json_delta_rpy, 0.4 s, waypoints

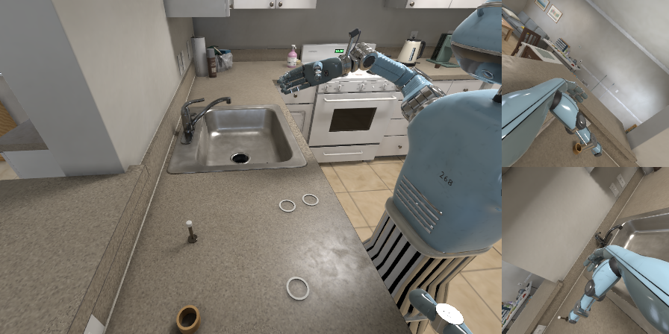R 366 -362 329, 59 80 -14, 75 -60 -29, 108, tips 16 23 126, 24 155 127, 6 148 128, -11 152 123, -28 155 104. L 484 357 328, 49 -86 -16, -86 -50 5, 108, tips 16 -23 126, 25 -155 127, 7 -155 127, -11 -156 122, -28 -156 103. Camera 595 399 557, -7 -79 -60, -100 9 0

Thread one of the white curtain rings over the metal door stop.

{"right": {"position": {"x": -0.3, "y": -0.1, "z": 0.1}, "grip": 0.68, "index": {"index_x": -7.0, "index_y": 0.0, "index_z": 0.0}, "middle": {"middle_x": 0.7, "middle_y": -78.2, "middle_z": -45.5}, "ring": {"ring_x": 1.3, "ring_y": -88.6, "ring_z": -49.6}, "little": {"little_x": 7.0, "little_y": -92.8, "little_z": -37.3}}, "left": {"position": {"x": -0.2, "y": 0.0, "z": 0.2}}}
